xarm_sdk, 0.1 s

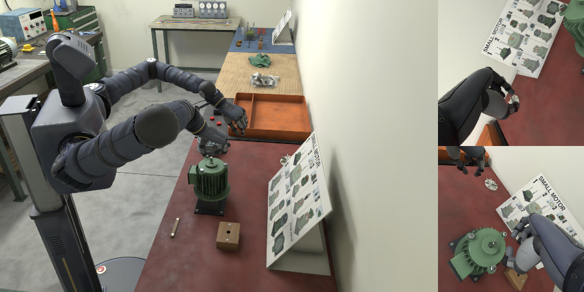R 477 -77 222, 0 0 -100, 100 9 0, 10, tips 17 29 106, 17 65 108, 7 44 74, -10 40 66, -22 39 60. L 622 131 176, 36 -6 -93, -53 81 -26, 7, tips 15 -31 124, 16 -63 125, 6 -43 74, -10 -41 66, -21 -39 59. Base. Camera 299 -1021 873, 17 83 -54, 98 -21 -1
right.set_servo_cartesian([476.7, -77.4, 221.8, -179.8, -0.1, 95.3])
right.set_gripper_position(92)
right.move_thumb(17.3, 29.0, 106.3)
right.move_index(17.4, 65.0, 108.0)
right.move_middle(6.5, 43.9, 73.7)
right.move_ring(-10.3, 40.3, 65.7)
right.move_little(-21.7, 38.8, 59.9)
left.set_servo_cartesian([621.7, 131.4, 176.0, -164.6, 15.1, -142.8])
left.set_gripper_position(63)
left.move_thumb(14.9, -31.0, 124.1)
left.move_index(15.7, -63.0, 125.3)
left.move_middle(6.5, -43.3, 74.1)
left.move_ring(-9.8, -40.6, 65.7)
left.move_little(-21.4, -38.7, 59.1)
base.move(0.0, 0.0, 0.0)

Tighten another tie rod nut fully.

right.set_servo_cartesian([483.9, -76.6, 219.6, -179.8, -0.1, 110.3])
right.move_thumb(17.1, 28.7, 106.3)
right.move_index(18.0, 65.6, 107.8)
right.move_middle(6.5, 43.8, 73.1)
right.move_ring(-10.3, 40.3, 65.8)
right.move_little(-20.7, 38.9, 59.4)
left.set_servo_cartesian([622.1, 131.0, 175.9, -164.6, 15.1, -142.8])
left.set_gripper_position(61)
left.move_thumb(14.4, -31.2, 123.9)
left.move_index(15.6, -63.2, 125.3)
left.move_middle(6.4, -43.2, 73.5)
left.move_ring(-9.8, -40.3, 65.1)
left.move_little(-21.1, -38.7, 59.1)
base.move(0.1, 0.0, 0.0)
